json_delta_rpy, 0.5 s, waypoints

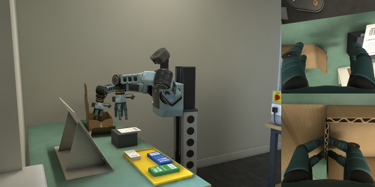R 535 -118 23, 20 2 -98, -9 100 0, 0, tips 18 -11 129, 19 3 125, -19 5 124, -19 -8 125. L 399 241 119, -1 8 -100, -8 99 8, 112, tips 19 66 131, 19 -66 131, -19 -66 131, -19 66 131. Base. Camera 589 1737 456, -20 -97 -13, -98 21 -1

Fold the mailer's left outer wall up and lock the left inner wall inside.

{"right": {"position": {"x": 0.1, "y": -0.7, "z": -4.5}, "rotation": {"roll": 0.1, "pitch": 0.4, "yaw": 0.0}, "thumb": {"thumb_x": 0.1, "thumb_y": 7.9, "thumb_z": -3.5}, "index": {"index_x": 0.0, "index_y": -8.1, "index_z": -4.2}, "middle": {"middle_x": 0.0, "middle_y": -14.1, "middle_z": -8.3}, "ring": {"ring_x": 0.0, "ring_y": 15.4, "ring_z": -8.6}}, "left": {"position": {"x": 91.3, "y": 101.1, "z": -19.1}, "rotation": {"roll": 3.7, "pitch": 0.2, "yaw": -0.1}, "index": {"index_x": 0.0, "index_y": -0.1, "index_z": -0.1}, "middle": {"middle_x": 0.0, "middle_y": 0.3, "middle_z": 0.1}, "ring": {"ring_x": 0.0, "ring_y": -1.0, "ring_z": 0.0}}, "base": {"forward": 0.2, "left": 0.0, "turn_left": 0.0}}
